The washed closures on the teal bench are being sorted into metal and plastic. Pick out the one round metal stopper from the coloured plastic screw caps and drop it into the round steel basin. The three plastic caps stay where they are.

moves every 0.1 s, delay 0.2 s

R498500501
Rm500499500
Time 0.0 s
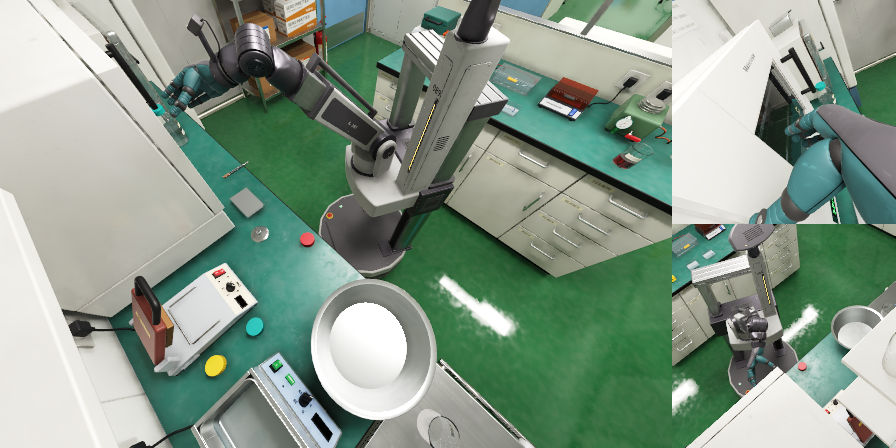C561 R409580375430538440444523579093t515490622i521603619m504605623r487605619l472601598e475575394

Ri498500500m500485501r500493502l500498501
Ri496500500m500461494r500464501l501481507
Ri495500500m501442477r501442485l504457503
Rm502448466r503439464l509440482
Rm502470470r504461461l509451468
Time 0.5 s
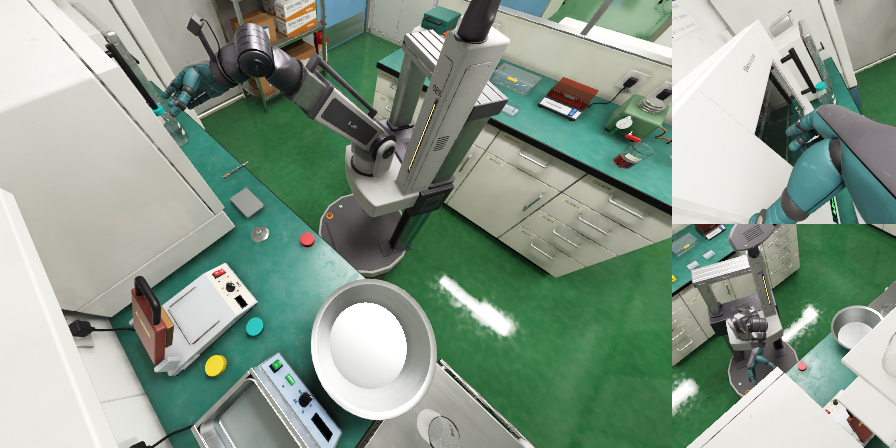C561 R409579375430538440444523580086t515490622i518603619m504578622r487584623l472591603e475575394

Ri499500500r503483472l507474470
Rm501497493l503492483
R499501500r500499494
R502507498501501499500t500504500i500497501l501499497
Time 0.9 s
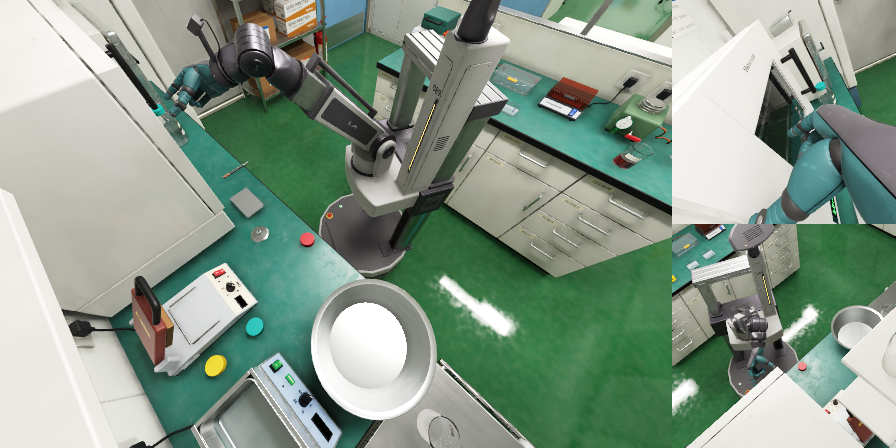C561 R409579375430538440444523580065t515490622i516603619m506537588r491532582l481534575e475575394

R506516494502502497500t500508500i500494502r500500498l501500499
R512528488504504495500t500510500i500491503
R517539483506506493500t500511500i499490503
R519546481508507491500t500511500i499489502
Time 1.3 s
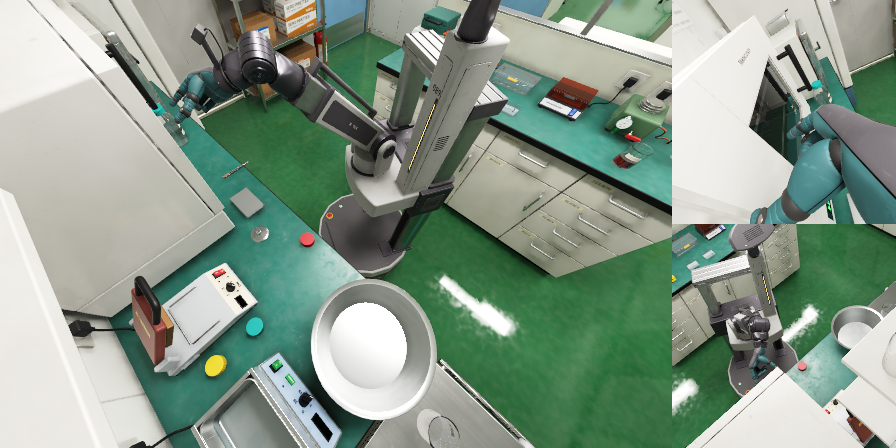C561 R411584374430541442446523581057t515496622i516599620m506536587r491532578l482532571e476577392

R519547480508507491500t500511500i500489502
R519548481507507491500t500510500i500489501
R519548482507507491500t500507500i500490501
R518548483508507491500t500506500i500494500
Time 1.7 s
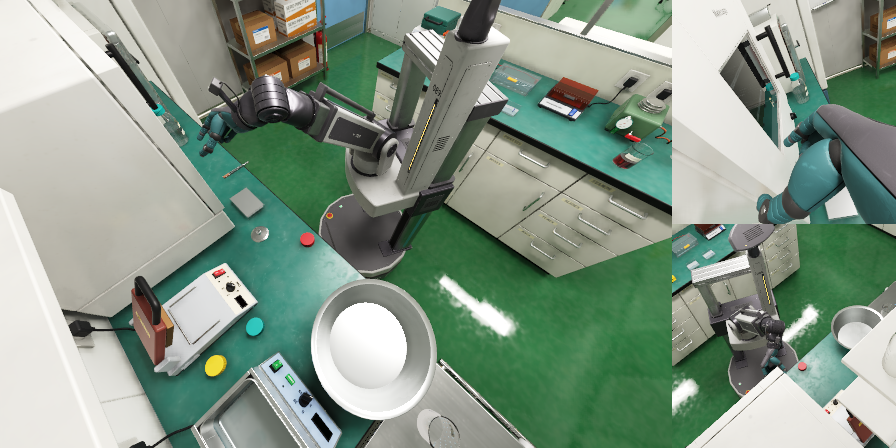C561 R419603366430555454457519588037t515509622i515586623m507536587r491532578l482532571e481588380

R518549483508507491500t500504500i500496500
R517550485507506490500t500505500i500501500
R516551486507506490500t500499500i500501500
R515551488507507491500t500501500i499500500
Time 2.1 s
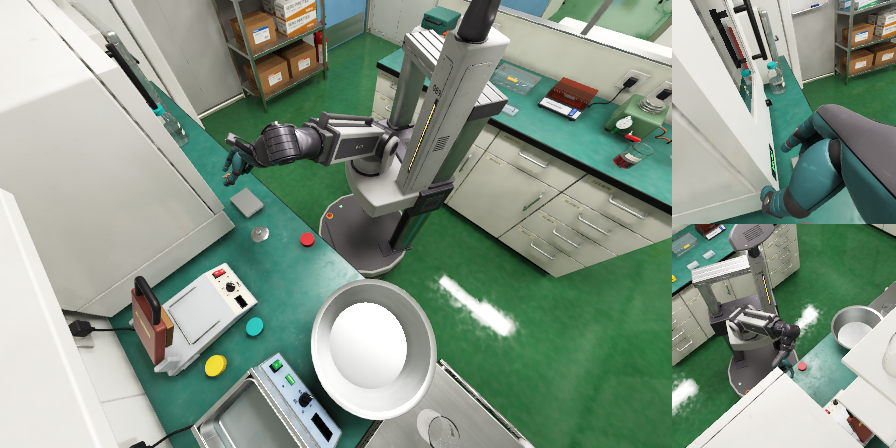C561 R428624359433567468469513594026t515516622i515577623m507536587r491532578l482532571e485601368

R515551489507507491500t500501500i500501500
R514551491507507490500t500503500
R512552493507507490500
R509550496506506492500
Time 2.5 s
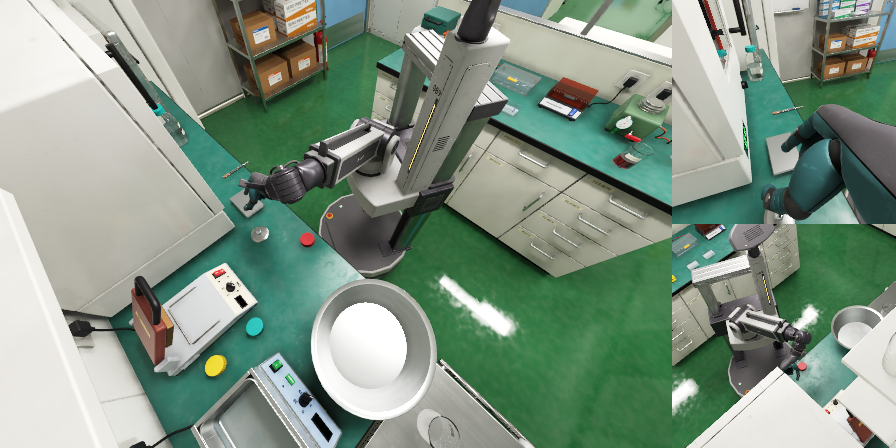C561 R435646354439577482479507598025t515518622i515579623m507536587r491532578l482532571e486615358

R507548499504504494500
R505540501502502496500t500505499i500499500
R503530502t501519495i501483499m500499497r500499496l501499497
R502518502t500499500i500502500m499500500r500500499l501500500
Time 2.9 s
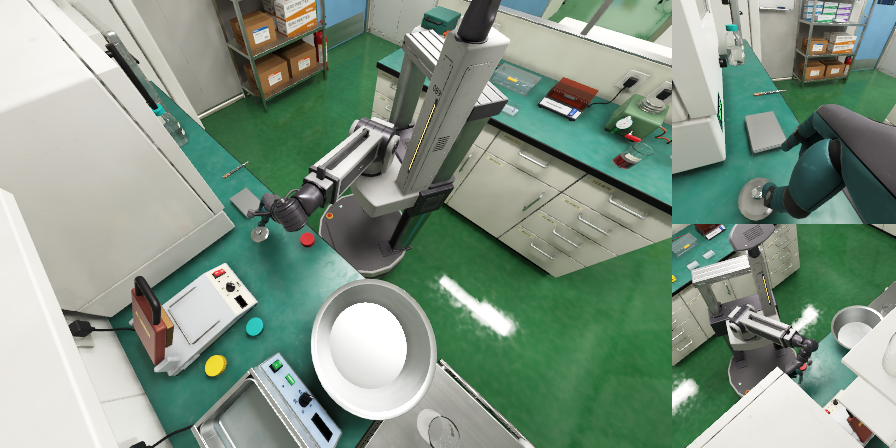C561 R439667353446584493487500599024t515519622i515580623m507536587r491532578l482532571e485631351

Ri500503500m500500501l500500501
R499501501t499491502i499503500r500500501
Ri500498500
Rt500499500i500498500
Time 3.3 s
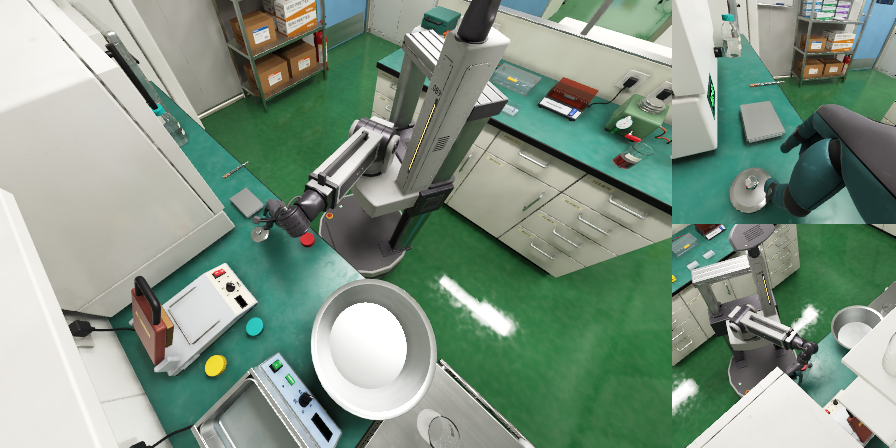C561 R441674354446584493487500599020t515522622i515578623m506536587r491532578l482532570e486638351

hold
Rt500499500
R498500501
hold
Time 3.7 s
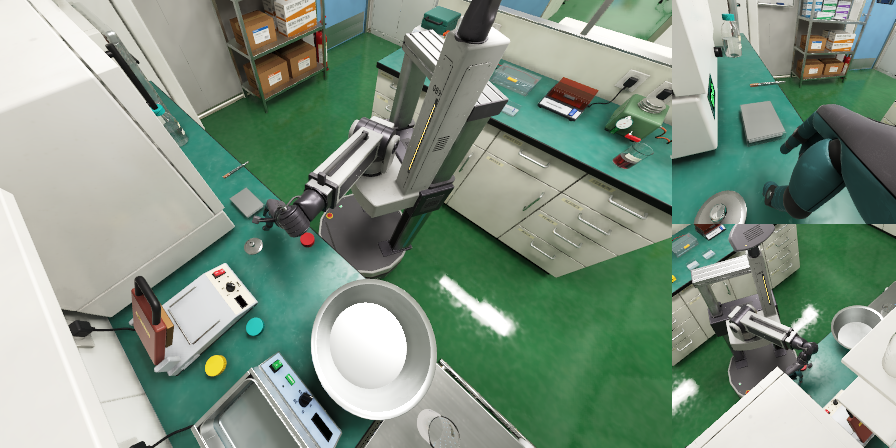C561 R440674354447584493487500599020t515520622i515575623m507536587r491531578l481532571e486637351

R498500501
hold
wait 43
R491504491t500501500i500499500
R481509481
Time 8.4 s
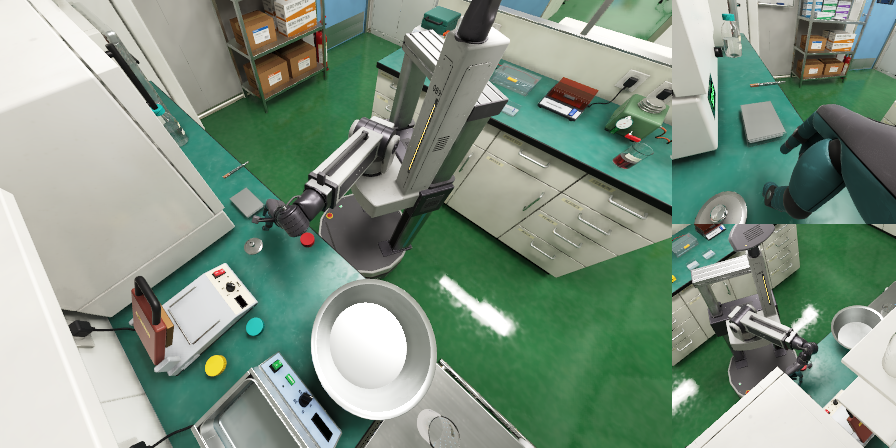C561 R440674354447584493487500599021t515520622i515575623m507536587r491531578l481532571e486637351

R473515471
R470519467
R476525474
R486527485
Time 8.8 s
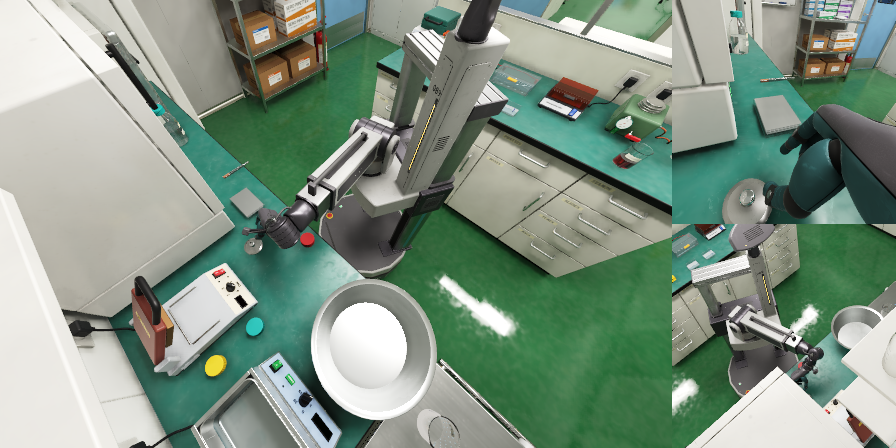C561 R432678345447584493488500599020t515521622i515574623m507536587r491531578l481532571e480640344

R494523495
R497517498
R499508500
R499503500500500500500
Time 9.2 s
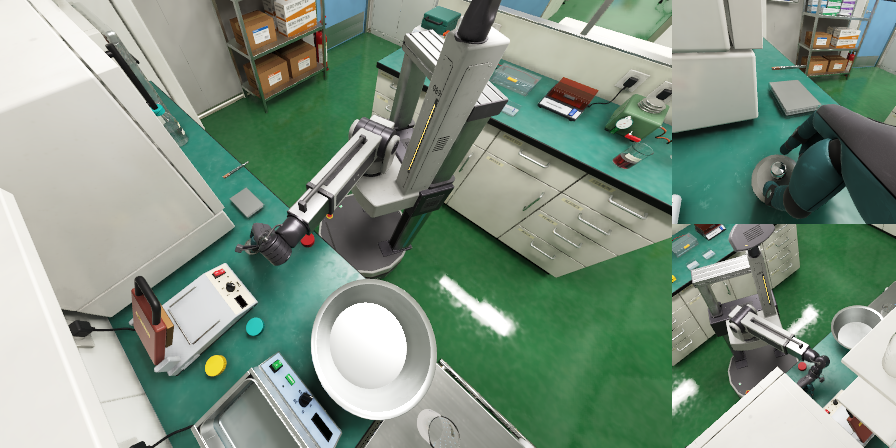C561 R427688339446584493488500599020t515521622i515574623m507536587r491531578l481532571e473648336

hold
R499500501
Rt500501500i500492499
Rt500505500i500489499
Ri500492499
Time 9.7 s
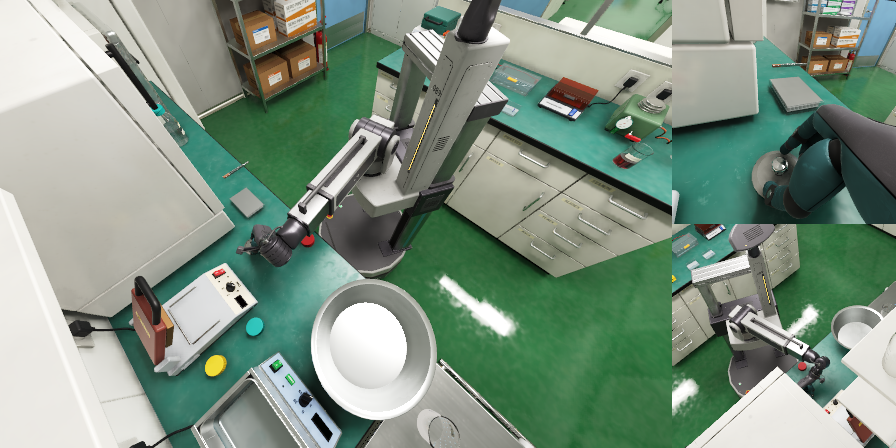C561 R427690339446584493488500599020t515521622i515574623m507536587r491531578l481532571e473650336

Rt500505500i500497500
Rt500504500i500499500
Rt500504500
Rt500505500i500497500
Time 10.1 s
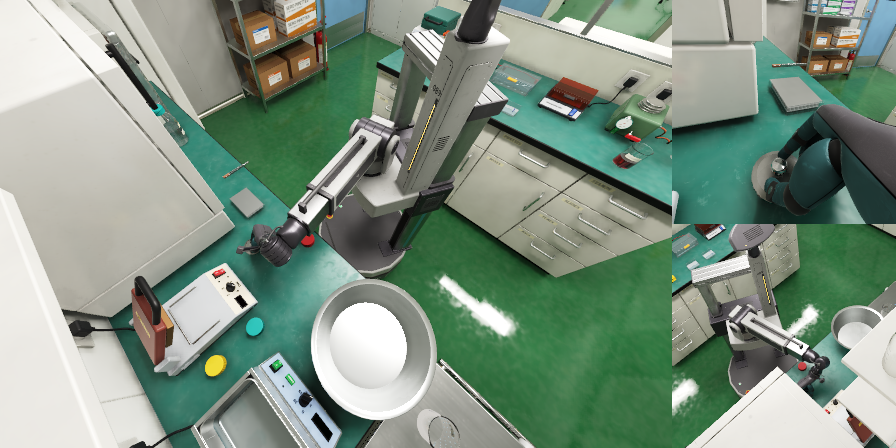C561 R427690339446584493488500599010t515525622i515565622m507536587r491531578l481532571e473650336

Rt500505500i501496499
Rt500505500i501495499
Rt500502499i500499500
Rt500506498i500494499m500500498r500500498l501500499
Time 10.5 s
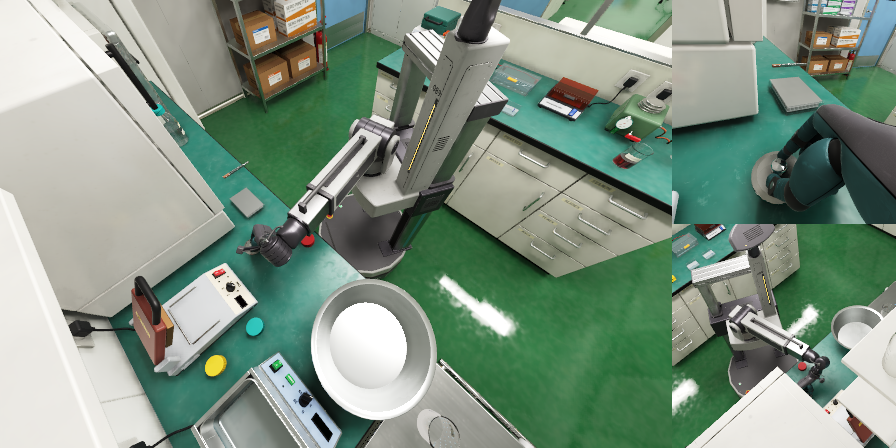C561 R427690339446584493488500599004t515530622i516563622m507536587r491531578l481532571e473650336

Rt501510496i502489498m500498496r500499496l502499496
R499499500t501511496i502487497m500498496
R499492500t501513496i502488497m500498496r500499496l502500496
R500484500m500498496r500499496l502500496
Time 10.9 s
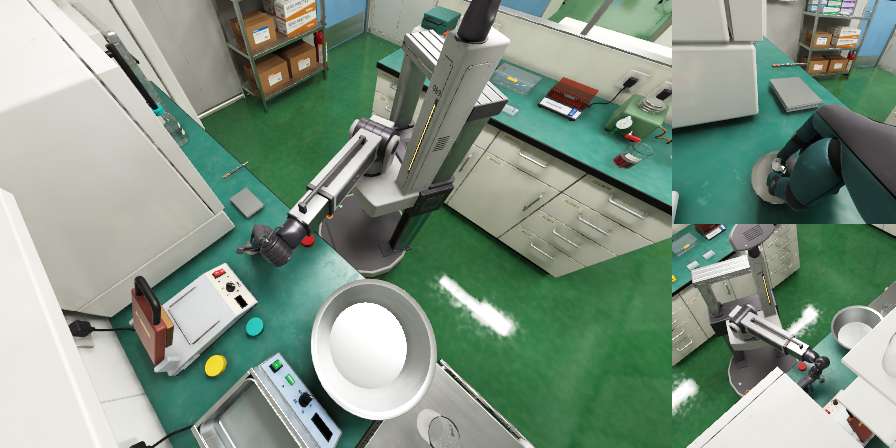C561 R427690339446584493488500599002t515531622i516561622m507535584r492531576l482531568e473650336

R502472499t502514496m500498496r500499496l502500496
R505462496m500499496r500499496l501499496
R508461494m500499496r500499496l500499496
R509466493m500499496r500499496
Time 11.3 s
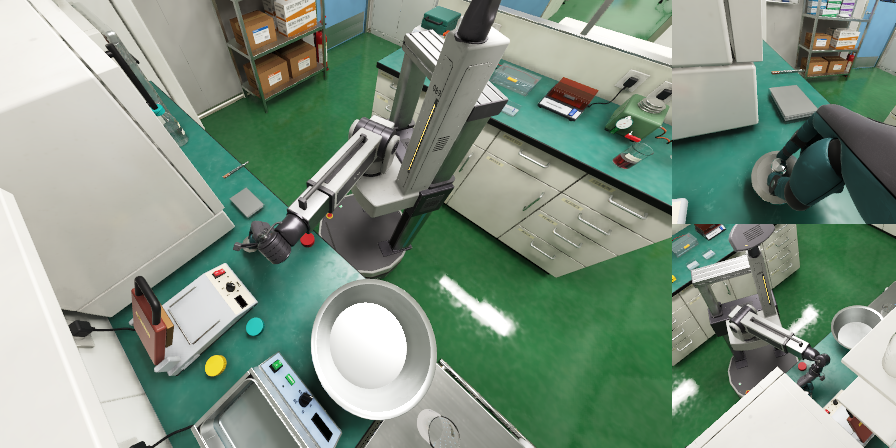C561 R428681338447584493488500599001t515531622i516561622m507533580r492530572l484531563e474645336

R505480496m500499496r500499496l500500497
R501492498m500499496r500499496
R499500500
Rm500500497r500500497l501501499
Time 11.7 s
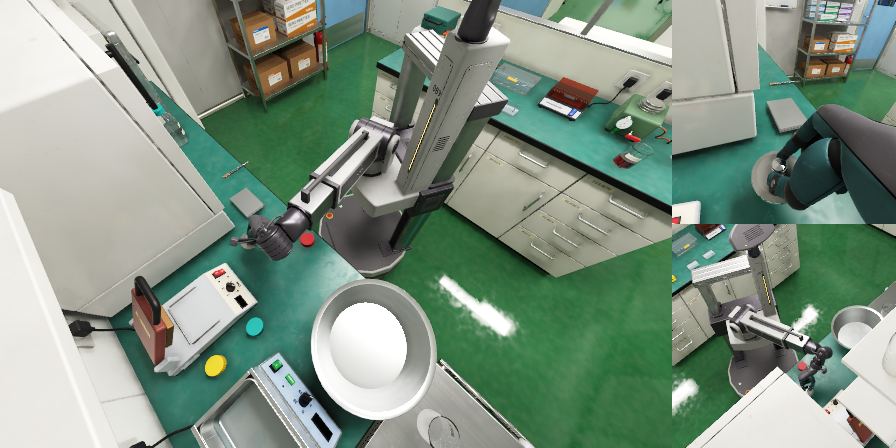C561 R431670336446584493488500599000t515532622i516562622m507532575r492528568l483530559e476633334

hold
hold
R507495494500497500500m500501498r500501497
R516490485500493500500
R526485476500489499500
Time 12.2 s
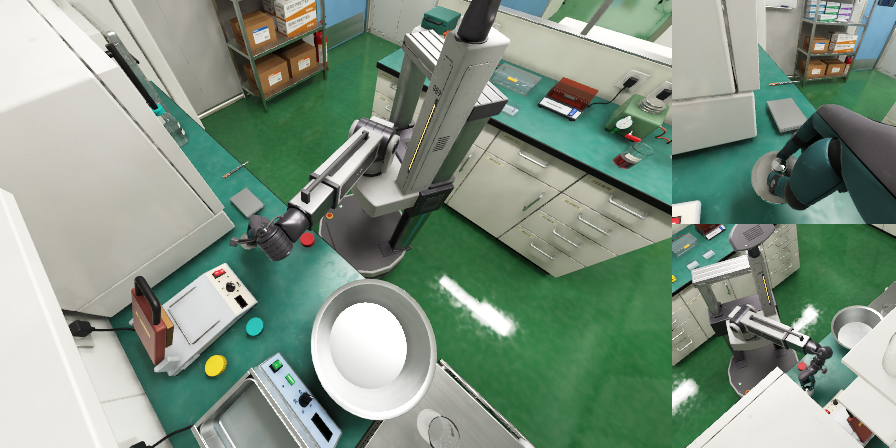C561 R431670336446584493488500599000t515532622i516562622m507532572r492528565l483531557e476634333

R533481470500487499500
R537481468499486499500
R537482467499485499500
R538483466499485499500
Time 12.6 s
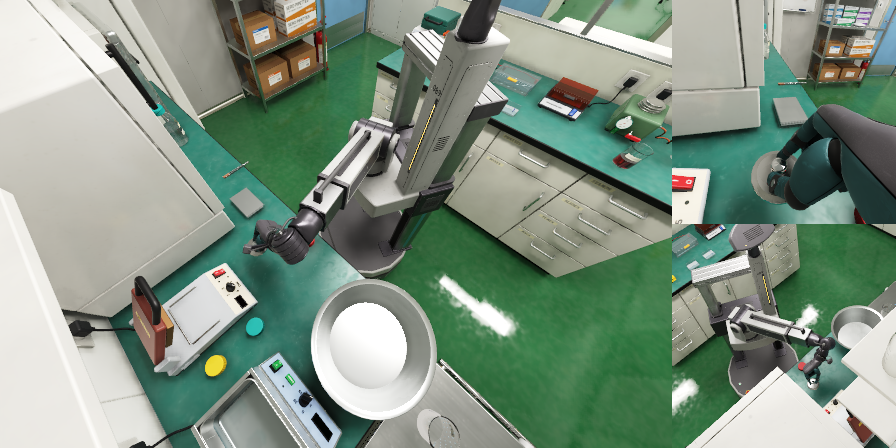C561 R442664326448585486474500597000t515532622i516562622m507533570r492529564l483531556e487629329

R537484465500485499500
R538485465500485499500
R538487465499485498500
R539489465499485498500
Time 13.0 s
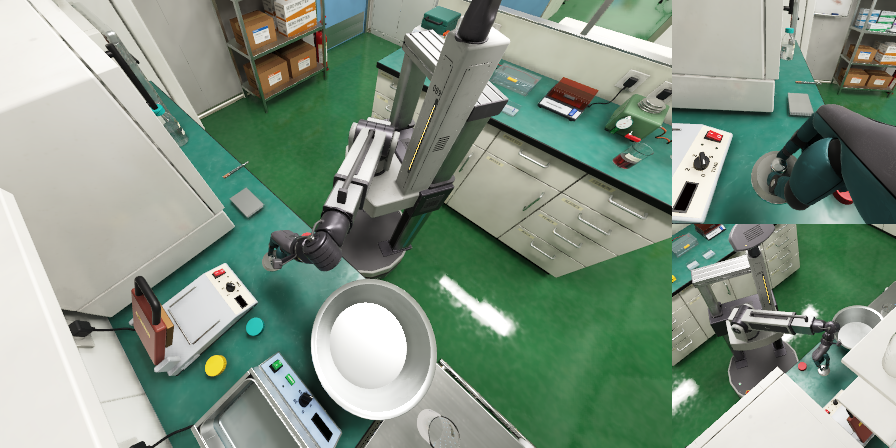C561 R458657311453585475454500589000t515532622i516562622m507533570r492529564l483531556e503622324

R538491465499485499500
R538492464499485499500
R538494464499485498500
R539496464499486498500
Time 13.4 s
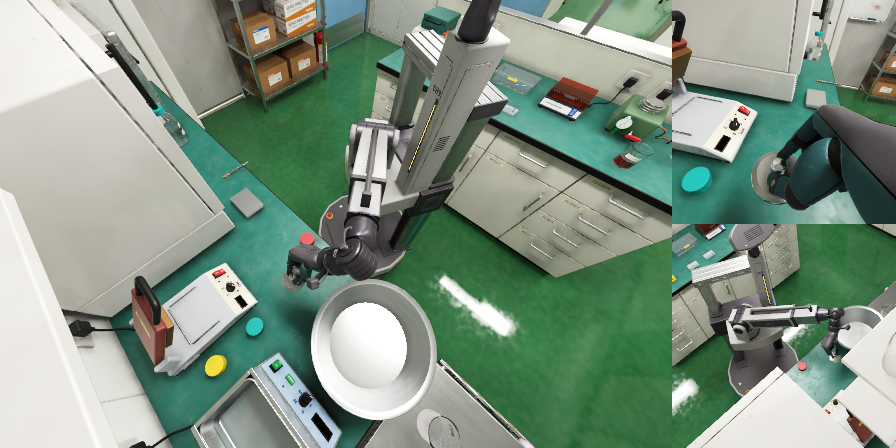C561 R475652296461585466436502577000t515532622i516562622m507533570r492529564l483531556e518618318

R539498464500485499500
R538501464500485499500
R538504464499485499500t503513496
R537511465499485498500
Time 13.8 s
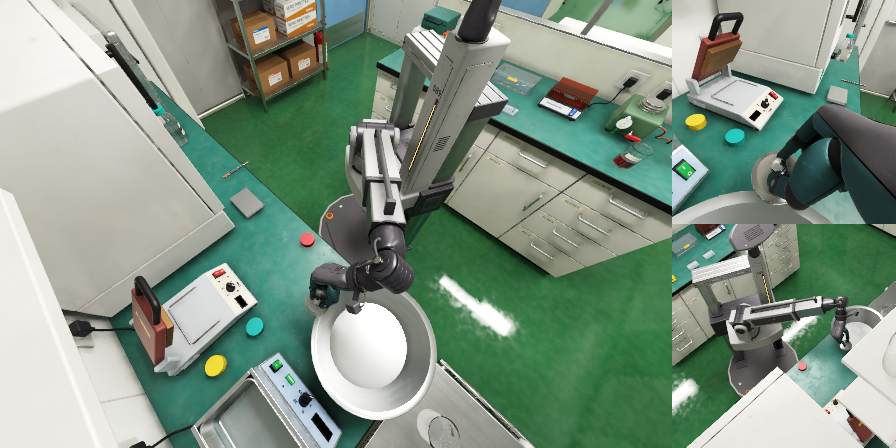C561 R493650280470586459422503562000t515532622i516562622m507533570r492529564l483531556e531615310

R536519466499485498500
R530530471499488499500
R524539477499491499500
R517547484
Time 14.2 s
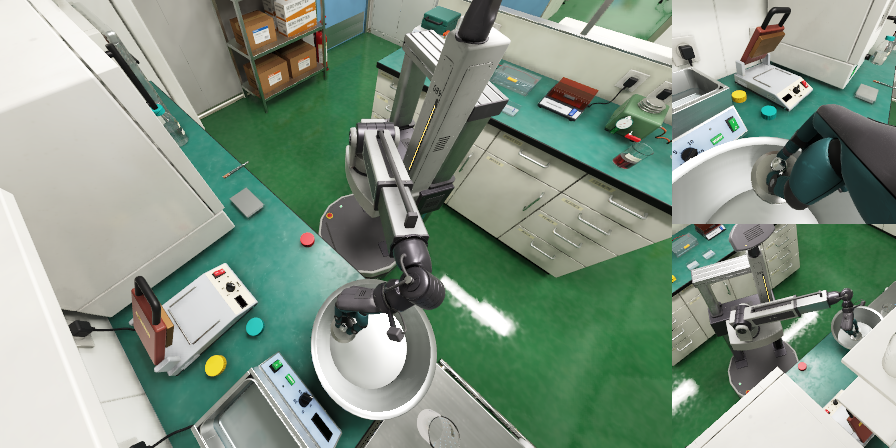C561 R509655265481586453410504544000t516532622i516562622m507533570r492529564l483531556e543618303

R510551490
R504549495
R500541499
R499530501
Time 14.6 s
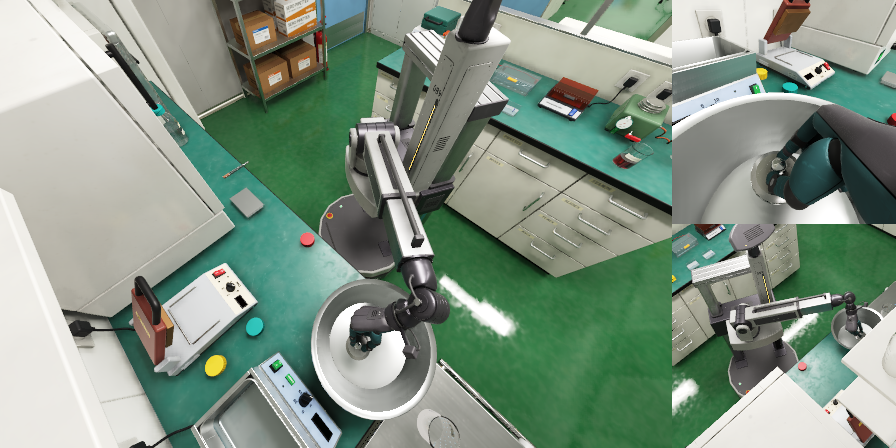C561 R518674257485586451407505537000t516532622i516562622m507533570r492529564l483531556e549634299

R499520502
R499509501
hold
hold
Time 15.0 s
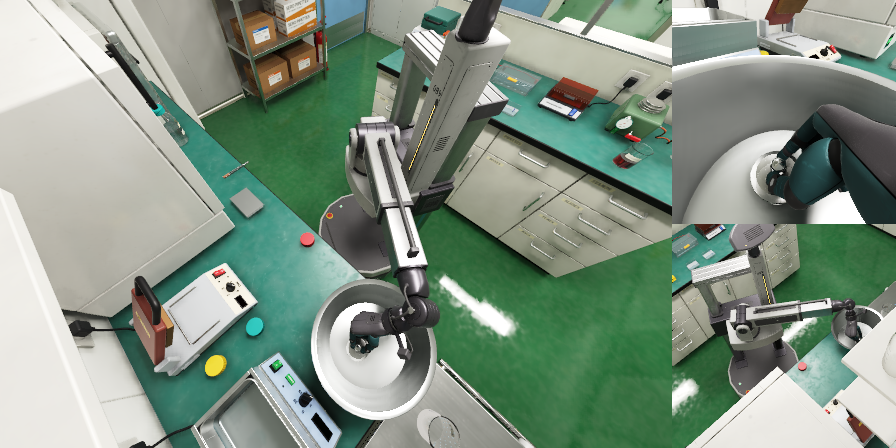C561 R518687257485586451407505537000t516532622i516562622m507533570r492529564l483531556e549646299

hold
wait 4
R499500501t501506498i501494499r500500499
R499502501t499500500i499500500r500500499l500500499
Rt500499500i500501500r499500500l499500500
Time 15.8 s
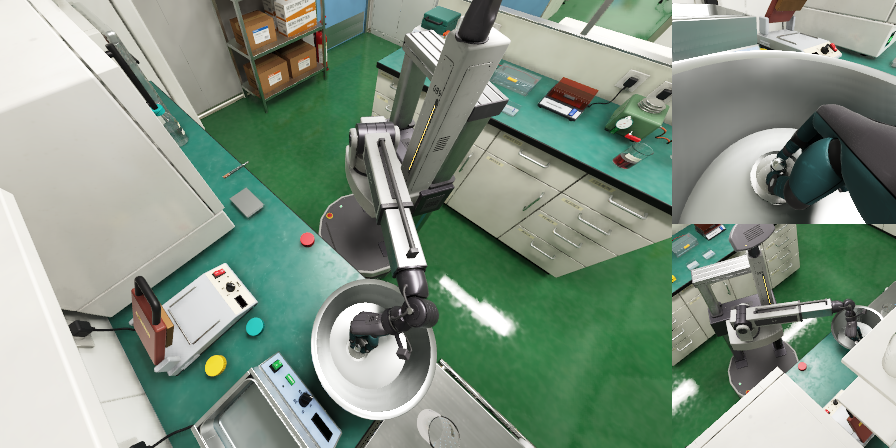C561 R518688257485586451407505537000t516532622i516562622m507533570r492529564l483531556e549646299

R499499500r499500500l500500501
R499495500t501500499i500501500r500500501l500500501
R499489501t501499499i500501500r501500500
R499477503t500495500i499505501m500500501l501500501
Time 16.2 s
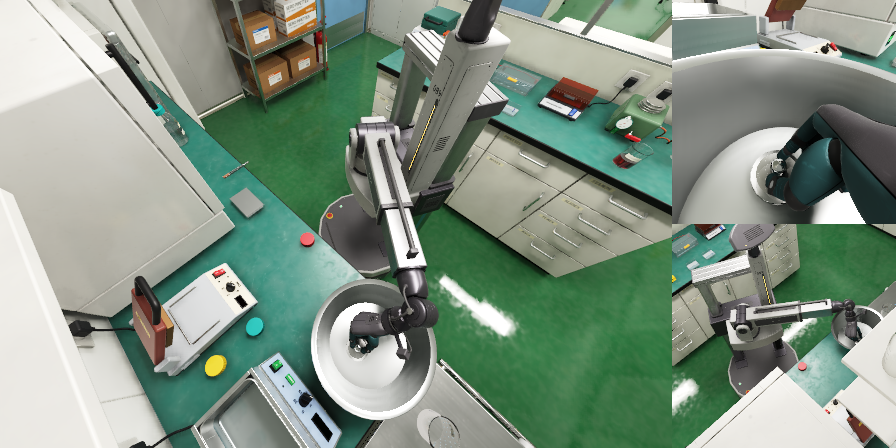C561 R518688257485586451407505537003t516530622i516563622m507533570r492529565l483531556e549647299

R498466505t499493500i499509501m500502505r500501506l500500506
R498457509t499491500i499511500m500502510r499501507l500500509
R497451514t500490500i500511500m500500510r499501505l500499508
R497449518t500489500i500511500m500502509r499501503l500501507
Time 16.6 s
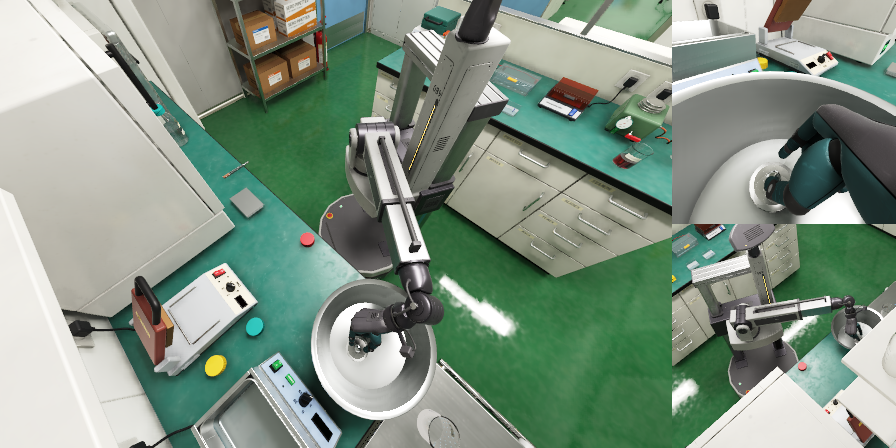C561 R518678258485586451407505537012t516524622i515570623m507534573r493529568l483531560e549640300

R497451520t500488500i500511499m500502504r499501503l500501505
R497456520t499488500i500511499m500501503r499501503l500502504
R497465518t499489500i500511498m499501503r500501503l500502504
R497479511t499489500i500511498r500500502l500501502
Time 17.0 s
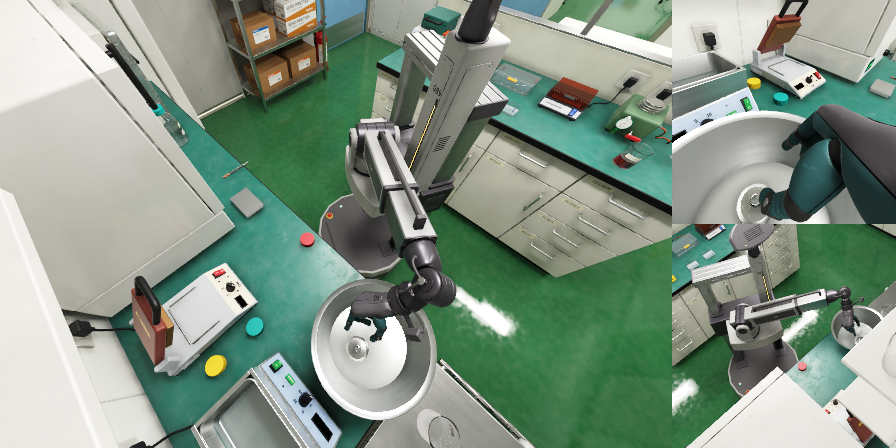C561 R517657265485586451407505537033t516511622i515583623m507536583r491531575l482531567e548622306

Rt500489500i500511498m500501503l500501502
Rt500488500i500510497r500500501
Rt500491500i500508498m500500501
hold
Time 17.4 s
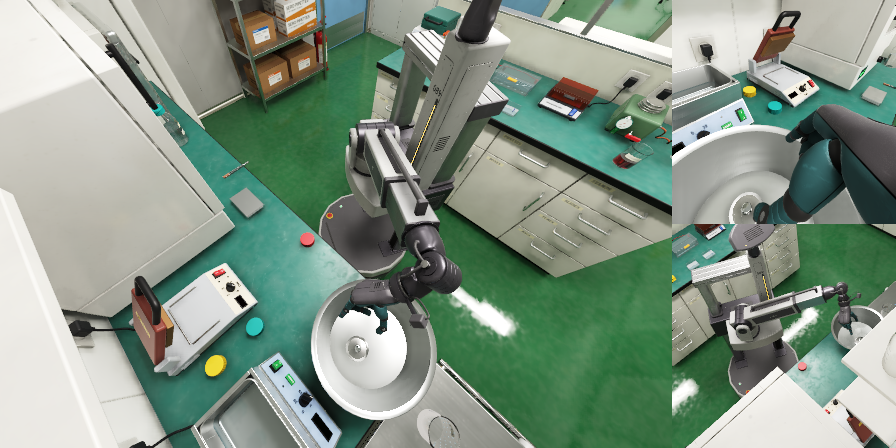C561 R517650269485586451407505537054t515498622i515597621m506536586r491531578l482532570e548614310

hold
hold
hold
hold
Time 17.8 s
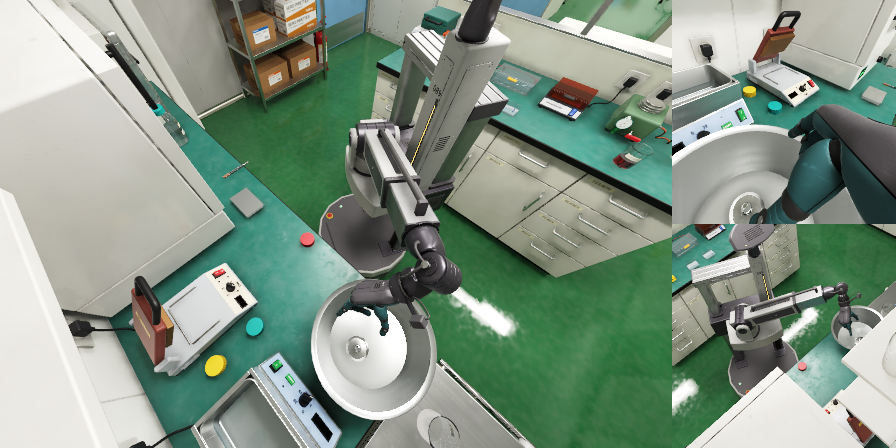C561 R517650269485586451407505537064t514490622i515603619m506536587r491532578l482533570e548614310

hold
R499499501
hold
hold
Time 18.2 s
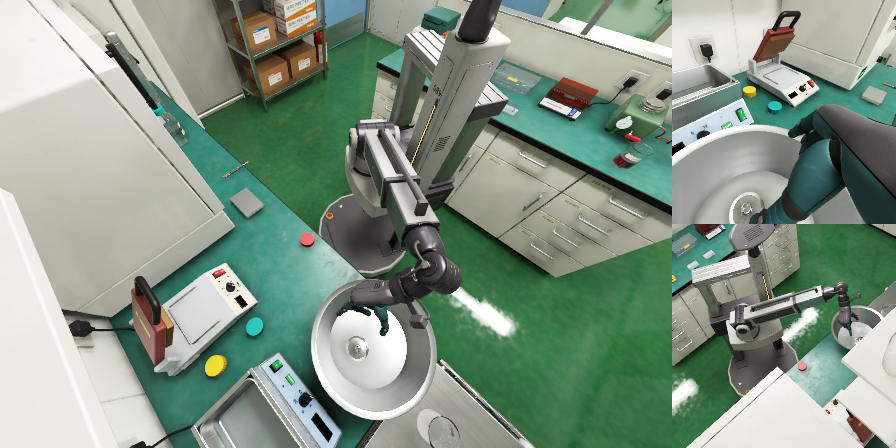C561 R517650269485586451407505537064t514490622i515603619m506536587r491532578l482533570e548614310

hold
hold
hold
hold
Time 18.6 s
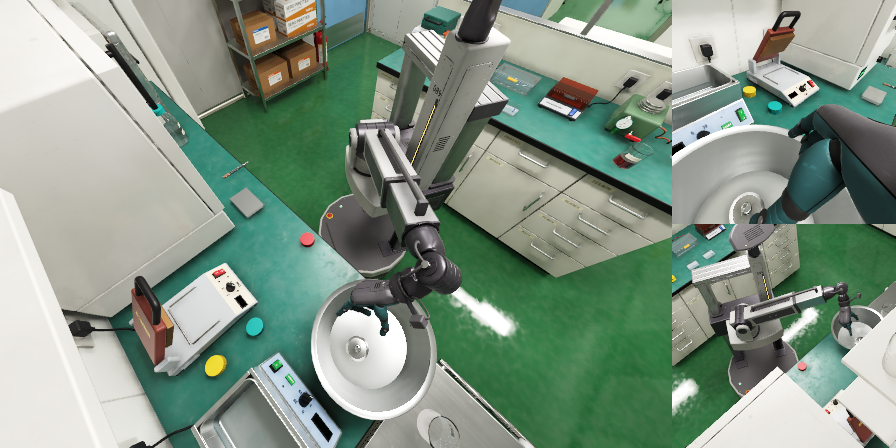C561 R517650269485586451407505537064t514490622i515603619m506536587r491532578l482533570e548614310

done
